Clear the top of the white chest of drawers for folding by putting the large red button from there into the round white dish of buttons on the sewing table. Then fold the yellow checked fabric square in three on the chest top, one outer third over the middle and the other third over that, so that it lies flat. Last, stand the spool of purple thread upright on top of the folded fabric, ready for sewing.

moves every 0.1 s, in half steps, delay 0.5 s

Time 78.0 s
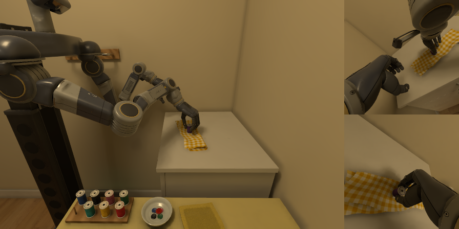C522 R523593437500600500597500476019t515526625i521562626m504559625r487554622l472557609e463552372 L495570476521598500402521504045t515484624i521423625m504423625r487423621l473421609e420591481

Rt500499500i500501500m500501500r500501500l500501500
Rt500498500i500502500m500503500r500503500l500503500
Rt500497500i500504500m500504500r500504500l500504500
Rt500496500i500504500m500505500r500505500l500505500
Rt500490500i500512500m500514500r500514500l500517500
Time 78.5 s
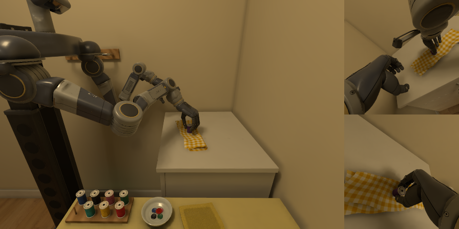C522 R523593437500600500597500476020t515526624i521562626m504559626r487554622l472557609e463552372 L495570476521598500402521504045t515484624i521423625m504423625r487423621l473421609e420591481

Rt500492500i500512500m500514500r500519500l500517500
Rt500496500
Ri500503500r500509499l501507500
hold
hold
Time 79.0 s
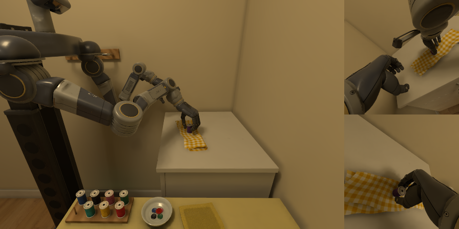C522 R523593437500600500597500476029t515522625i521567626m504564626r487559622l472562609e463552372 L495570476521598500402521504045t515484624i521423625m504423625r487423621l473421609e420591481

hold
hold
hold
Ri500500499
hold
hold
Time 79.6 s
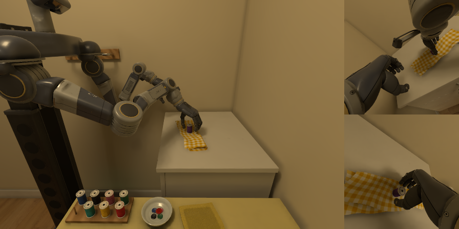C522 R523593437500600500597500476046t515516625i521577626m504577626r487578621l473580610e463552372 L495570476521598500402521504045t515484624i521423625m504423625r487423621l473421609e420591481

R498496498
R498480498
R498460498
R498448498
R494442497
R485442493e510474490
R472446485
R450448472
R434448463
R428450460
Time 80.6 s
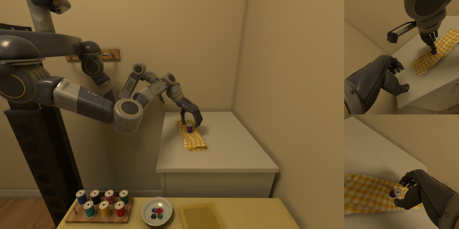C522 R523588437500600500597500476046t514516625i521577625m504577626r487578621l473580610e464550372 L495570476521598500402521504045t515484624i521423625m504423625r487423621l473421609e420591481

R432454463
R447464469
R463476479e501494484
R480488490
R493494497
